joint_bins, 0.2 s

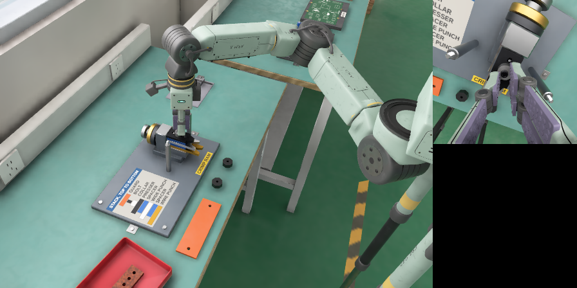R joints 44 101 -79 99 -78 98 25, 727 56 121, 0 0 -100, 53 -85 0, 13. Torso joints 614. Base. Camera 344 685 806, 28 -64 -71, -89 -46 6

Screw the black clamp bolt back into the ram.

128 130 126 128 131 125 162 15 128 128 128 128
